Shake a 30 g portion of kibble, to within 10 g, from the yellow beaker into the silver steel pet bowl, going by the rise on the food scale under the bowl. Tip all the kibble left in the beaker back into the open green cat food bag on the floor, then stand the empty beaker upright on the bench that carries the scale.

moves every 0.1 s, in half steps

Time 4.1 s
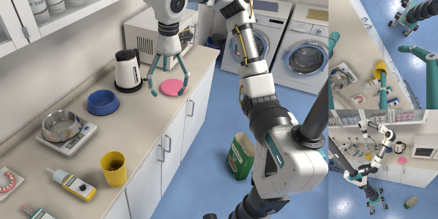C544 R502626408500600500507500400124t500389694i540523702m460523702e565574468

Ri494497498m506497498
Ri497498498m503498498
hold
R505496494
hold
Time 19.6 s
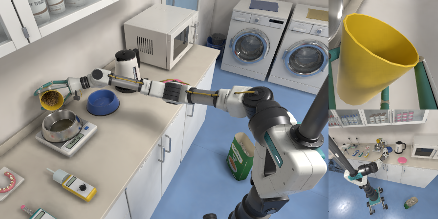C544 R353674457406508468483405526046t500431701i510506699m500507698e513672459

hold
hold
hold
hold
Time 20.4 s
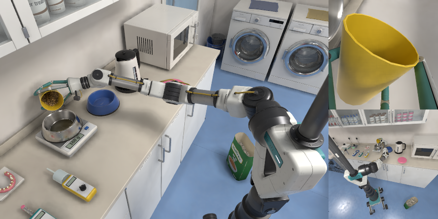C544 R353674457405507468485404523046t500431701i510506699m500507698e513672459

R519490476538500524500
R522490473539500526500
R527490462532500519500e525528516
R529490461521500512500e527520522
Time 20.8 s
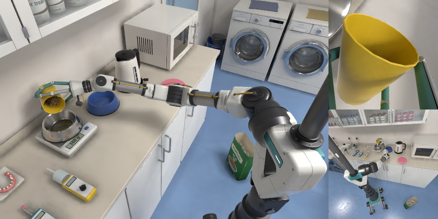C544 R356673453405502469497400504046t500431701i511506699m500507698e517678461

R508490497
R485492531
R494492515501500502500
R517496472
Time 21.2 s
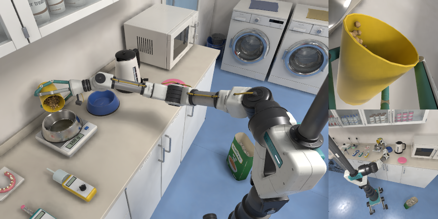C544 R355673455405501469499400501046t500431701i511506699m500507698e516677460

R516496481
R496492515
R498492507e486484491
R516496471
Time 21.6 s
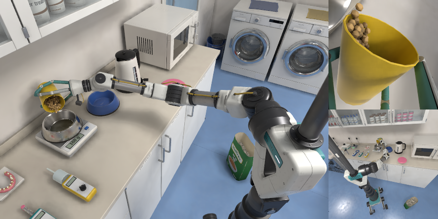C544 R355673455405500469499400501047t500431701i511506699m500507698e516677461

R514494482
R498490517
R499492508
R516498471
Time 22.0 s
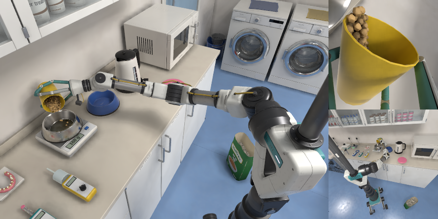C544 R355673455405501469499400501047t500431701i511506699m500507698e516676461

R514496482
R496490521
R488494527495500496500
R497500500488498491500e487482492
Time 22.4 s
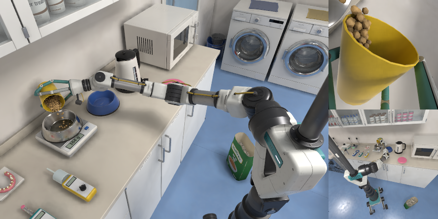C544 R354673456405501469498400503047t500431701i511506699m500507698e515675461

R513498480488498491500
hold
hold
hold
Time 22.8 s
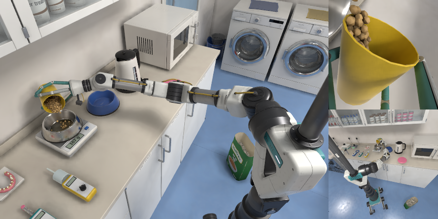C544 R355673455405502468495400507047t500431701i511506699m500507698e516675463

hold
hold
hold
hold
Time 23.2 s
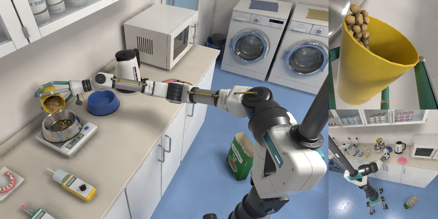C544 R355673454405502468495400507047t500431701i511506699m500507698e516675463

R509492496
hold
hold
hold
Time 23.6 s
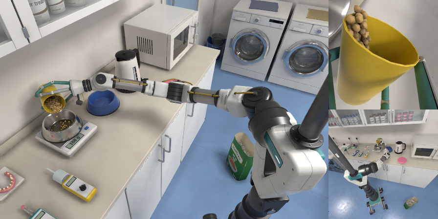C544 R356673454405502468495400507047t500431701i511506699m500507698e517675463

hold
hold
hold
R519492476509502506500
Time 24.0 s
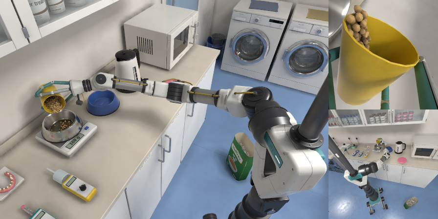C544 R356673454405502468495400507047t500431701i511506699m500507698e517675463

R527490462516502508500
R510490490516502508500
R488488524509500506500
R496490511
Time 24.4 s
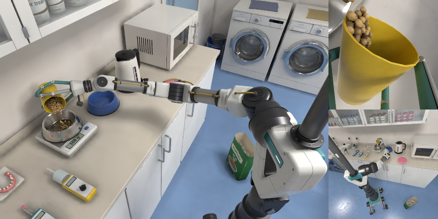C544 R356672455405501470499400500047t500431701i511506699m500507698e518675465

R517494472501498502500
R516494481
R496490518
R497494510e484492485
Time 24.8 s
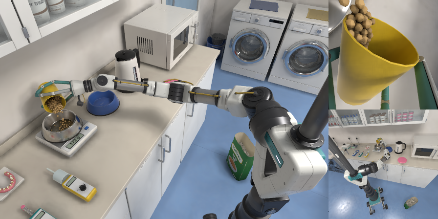C544 R356672455405500469500400500047t500431701i511506699m500507698e518676464

R516496471
R516494478
R496490518
R486496528494500495500
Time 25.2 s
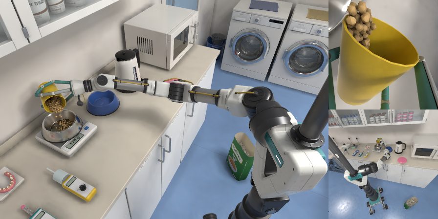C544 R356671455405500469500400500047t500431701i511506699m500507698e518675465

R495504504484500489500
R511502484484500489500
hold
R510494493
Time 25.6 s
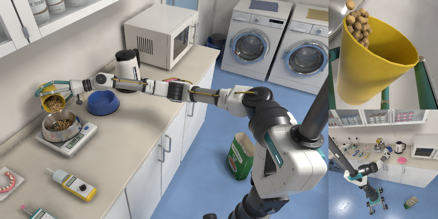C544 R356673455405502469495400507047t500431701i511506699m500507698e517674464

hold
hold
hold
hold
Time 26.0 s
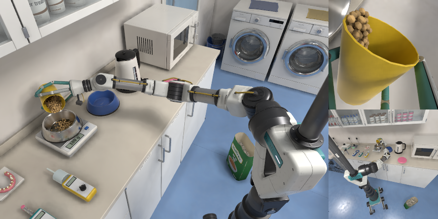C544 R356673454405502469495400507047t500431701i511506699m500507698e517674464

hold
hold
hold
hold
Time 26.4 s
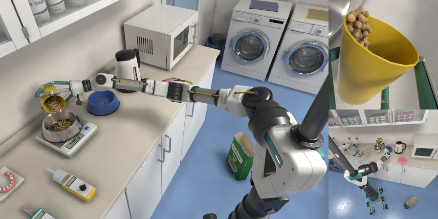C544 R356673454405502469495400507047t500431701i511506699m500507698e517674464

hold
R501494502488500491500
R499494508474500482500
R498492511462500476500
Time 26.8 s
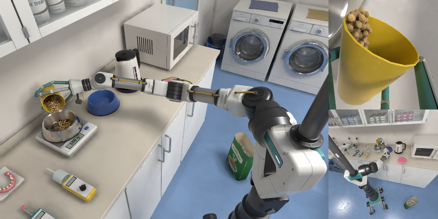C544 R355673455405505469490402515047t500431701i511506699m500507698e516673464

R503488510460500473500
R512484506458500471500
R521474502458500471500
R532468496458500471500
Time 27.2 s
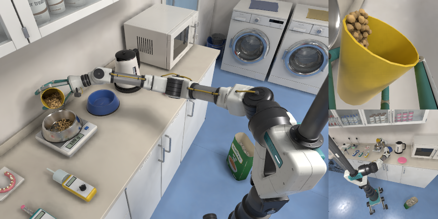C544 R356672457407512466475411537047t500431701i511506699m500507698e515668465

R541462492458500471500
R552464483460498470500
R566468475462496469500
R584478465465492466500
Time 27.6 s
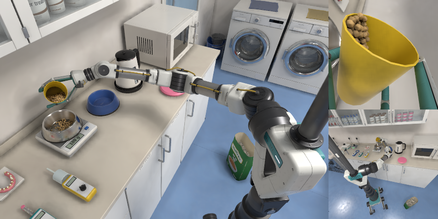C544 R364668454410519462461426555047t500431701i511506699m500507698e521664472

R599490456468488464500
R611500448470482463500
R619508442471478462500
R623512438475474464500
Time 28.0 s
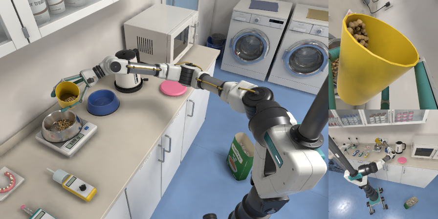C544 R381669446419529450443446562047t500431701i511506699m500507698e531663482

R625514437477472465500e558486541
R627516436478472467500
R627518436477470470500
R628520434478468471500
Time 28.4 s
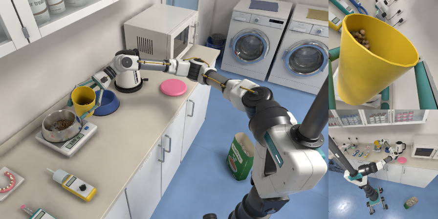C544 R402673435433535435426465557047t500431701i511506699m500507698e541660489

R627520436477468472500
R625518434478468474500
R625518434476468475500
R625518434478466477500
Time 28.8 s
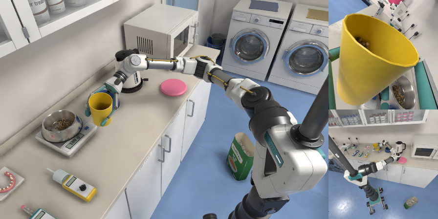C544 R423677424450535421414483547047t500431701i511506699m500507698e550660493

R627518436476466478500e540492517
R627516436474466479500
R620514440476468481500
R587508455
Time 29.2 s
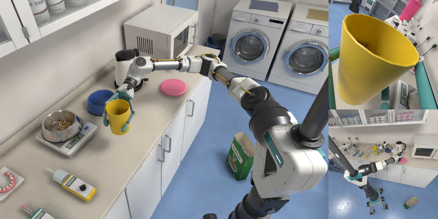C544 R444680414468528409405499533047t500431701i511506699m500507698e557658497

R548502474490486493500
R519498488
hold
hold
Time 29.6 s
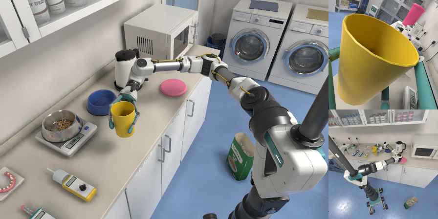C544 R448680412472526407404501529047t500431701i511506699m500507698e558658497

hold
hold
hold
R500500497
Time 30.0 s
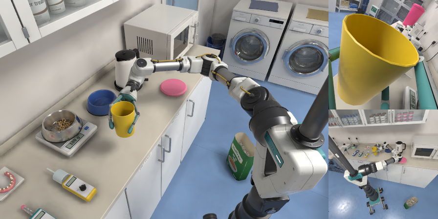C544 R448680412473526407404501529047t500431701i511506699m500507698e558658497

hold
hold
R502498499
hold
hold
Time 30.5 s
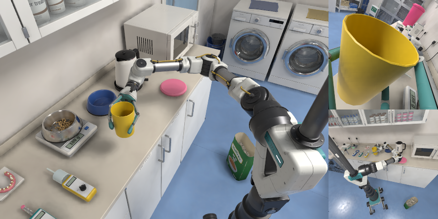C544 R448681412473526407404501529047t500431701i511506699m500507698e558659497

B498499498
B492494490
B482486477
B472477464
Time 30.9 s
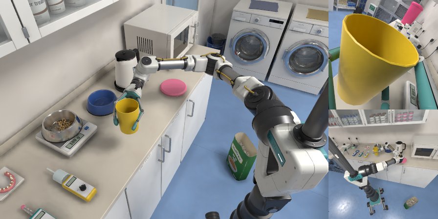C544 R454681420469526409405501533047t500431701i511506699m500507698e565659500

B463470453
B455465443
B449462437
R505494496 B446460433
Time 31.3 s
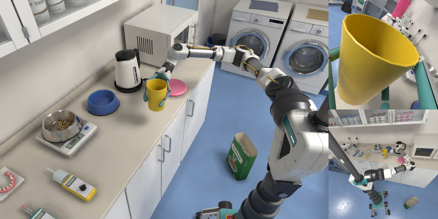C544 R486681461454525415412502548047t500431701i511506699m500507698e605658518

B445460432
B446462433
B450465438
B457468445
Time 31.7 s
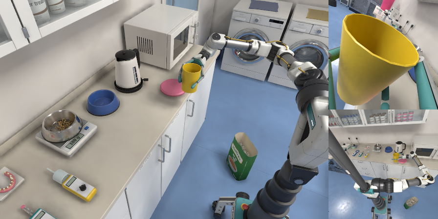C544 R528681496439525425422501563047t500431701i511506699m500507698e656659531

B465473454
B474480466
R495496494502500499500 B484488479
hold
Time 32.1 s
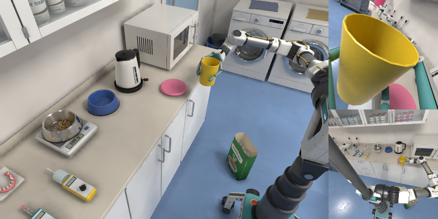C544 R549680509433525430428501569047t500431701i511506699m500507698e684659534

hold
hold
R503496498
hold
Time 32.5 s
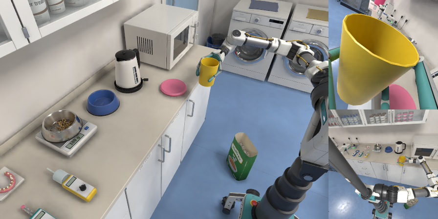C544 R548680508433526430428501569047t500431701i511506699m500507698e685659534

hold
hold
hold
R502496496
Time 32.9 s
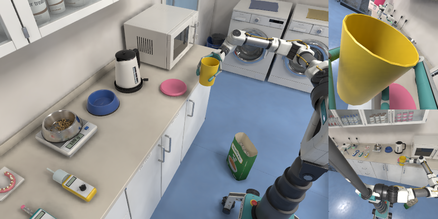C544 R548681509433526430428501570047t500431701i511506699m500507698e685659534

hold
hold
hold
R527522510511488502500
R553550521521478504500
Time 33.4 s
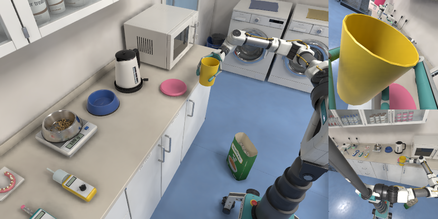C544 R549681509434526430427500569047t500431701i511506699m500507698e685659534

R575574534529468506500
R585582537532464503500
R586584538534462502500
R586586535536462501500
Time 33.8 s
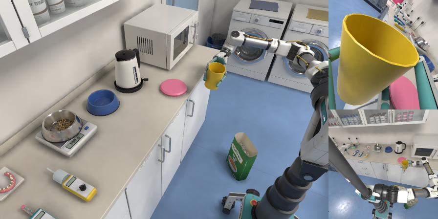C544 R560693514444535425418489556047t500431701i511506699m500507698e685660534

R586588535534464499500
R586588535536464498500
R587590537536464495500
R587590537538464494500
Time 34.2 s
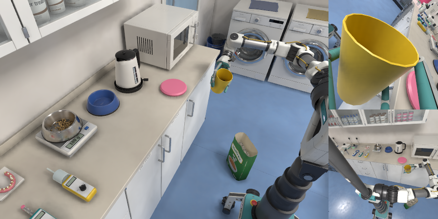C544 R577711521461551423408479533047t500431701i511506699m500507698e686661533

R587592537537466493500
R587592537537466490500
R586592535536468488500
R586594535535468487500
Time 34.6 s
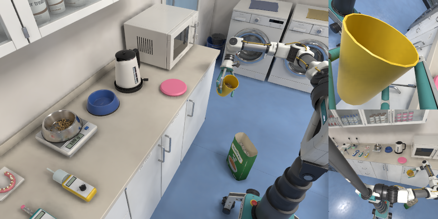C544 R591727528478567429403479511047t500431701i511506699m500507698e686662533

R585594534536468485500e506502498
R587596533535468484500e506500498
R585596534534468482500
R584598532533470481500
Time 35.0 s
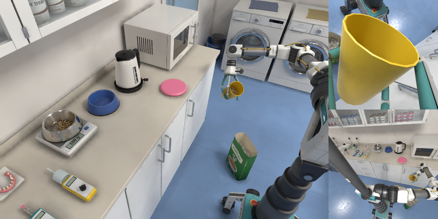C544 R606744535495580441401486490047t500431701i511506699m500507698e688662533

R583600531534470479500
R583600528533472478500
R583600528532472476500
R583600528531472475500
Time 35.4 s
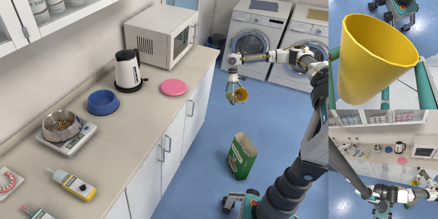C544 R621761541513589456404501473047t500431701i511506700m500508698e688664532

R582602526531472475500
R581604525530472473500
R581606525528474471500
R581608525528476471500
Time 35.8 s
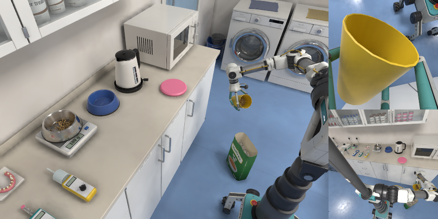C544 R635779547532591473410519460047t500431701i511506700m500508698e687671531

R578610524528476471500
R575612524530478473500
R571616522530480473500
R566620521529482476500
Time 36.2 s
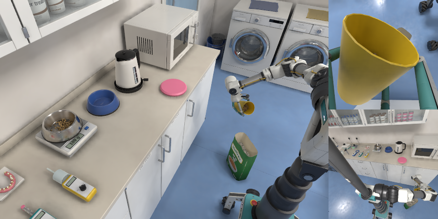C544 R648797553548587491420539454047t500431701i511506700m501508698e683681528

R558624517529484478500
R549628516527488482500e449590455
R538632511526490488500
R526636508525494494500
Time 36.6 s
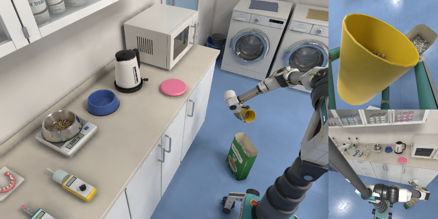C544 R657816557557582505428553455047t500431701i511506700m501508697e676695521

R514632505523496498500
R507626502521498502500
R503612500518498504500
R500594497514498505500
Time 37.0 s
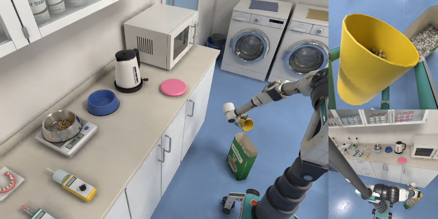C544 R659840559558580516430559460047t500431701i511506700m501508697e664711509

R500560497
R500528497507498502500
hold
hold
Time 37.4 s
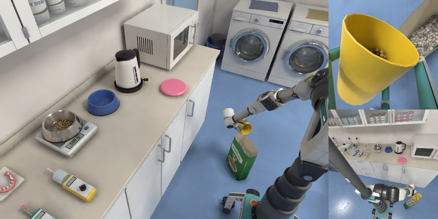C544 R659848559557580520429560462047t500431701i511506700m501508697e656718499

hold
hold
R500492497501500502500
hold
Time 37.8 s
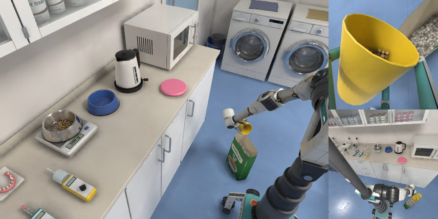C544 R659848559557580520429560462047t500431701i511506700m501508697e656718500

hold
hold
hold
hold
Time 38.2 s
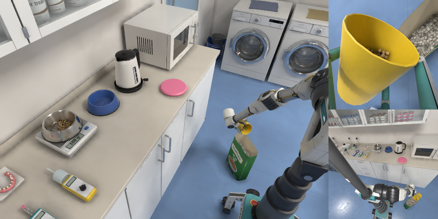C544 R659848559556580520429559462047t500431701i511506700m501508697e657718500

hold
hold
hold
hold
